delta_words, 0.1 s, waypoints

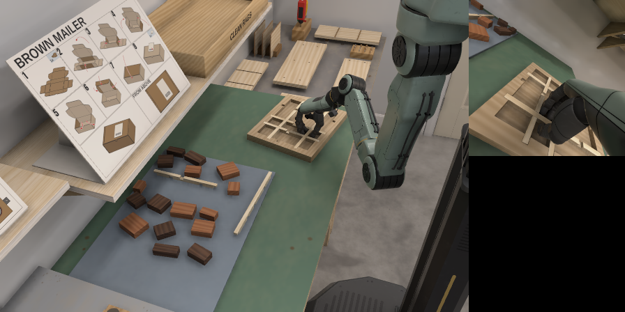R 242 1016 1365, -3 100 2, -81 -4 59, 19, tips 19 37 149, 31 75 150, 8 76 150, -13 49 76. Base. Camera 1050, -2 64 77, 100 3 0

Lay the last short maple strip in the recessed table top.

R up 10 tipaway 0 close 1t499499500i500500500m500500500r500500503 B500500500
